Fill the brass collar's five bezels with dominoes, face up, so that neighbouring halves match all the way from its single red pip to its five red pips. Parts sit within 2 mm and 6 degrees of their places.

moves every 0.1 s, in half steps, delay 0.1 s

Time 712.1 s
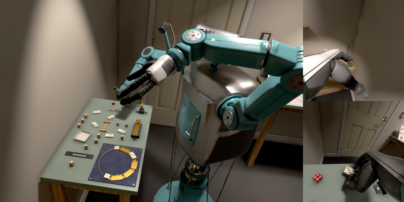C532 R479708575471592526568500574010t518528607i518563608m506544568e512624585 L492572379419559506509503600096t515512623i521394624m504394625e600548376

R503448432497560499500
R502470415497576499500
R504488410498582501500t500502499i500497499
R506498409498584501500i500496499m500500499
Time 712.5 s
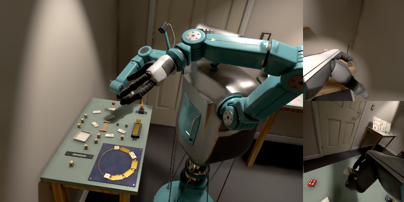C532 R480701559486593535595502532010t518528607i518563608m506544568e505624576 L492572379419559506509503600096t515512623i521394624m504394625e600548376

R504500410498584501500t500503498m500501498
R504502410498584501500e479516463
R504502410498584501500m500501498e488512475
R504502410499584503500e495512487
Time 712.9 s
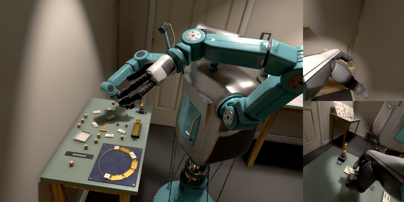C532 R482700540508593536596503472010t518529607i518563609m506545566e500627568 L492572379419559506509503600096t515512623i521394624m504394625e600548376

R505502412499586503500e503510501
R505502412497586503500e509508511
R506502413499586503500e515506520
R508502413499584503500e517504526
